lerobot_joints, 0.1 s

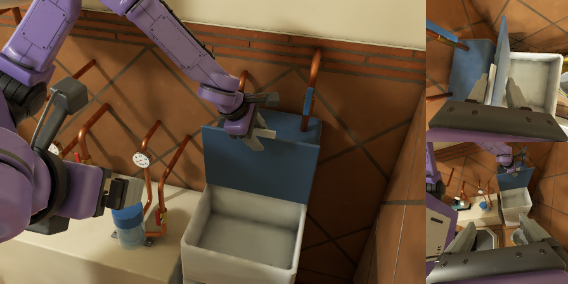R joints 124 46 86 101 125 80 -60, 429 -25 1193, -8 74 -67, 100 7 -5, 94. L joints 153 18 -10 107 102 32 26, 553 455 945, 39 41 -83, -1 -90 -44, 42. Torso joints 690. Camera 668 -326 1531, -23 76 -61, 96 29 1
{"right_j1.pos": 124.4, "right_j2.pos": 46.1, "right_j3.pos": 85.9, "right_j4.pos": 100.9, "right_j5.pos": 125.3, "right_j6.pos": 80.0, "right_j7.pos": -59.9, "right_grip.pos": 100, "left_j1.pos": 153.2, "left_j2.pos": 17.7, "left_j3.pos": -9.7, "left_j4.pos": 106.9, "left_j5.pos": 102.4, "left_j6.pos": 31.6, "left_j7.pos": 25.7, "left_grip.pos": 44, "t1.pos": 690.3}

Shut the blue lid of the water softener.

{"right_j1.pos": 124.4, "right_j2.pos": 46.2, "right_j3.pos": 85.9, "right_j4.pos": 101.0, "right_j5.pos": 125.3, "right_j6.pos": 79.9, "right_j7.pos": -59.9, "right_grip.pos": 100, "left_j1.pos": 150.2, "left_j2.pos": 7.2, "left_j3.pos": -6.5, "left_j4.pos": 111.2, "left_j5.pos": 98.4, "left_j6.pos": 29.3, "left_j7.pos": 41.4, "left_grip.pos": 45, "t1.pos": 690.4}
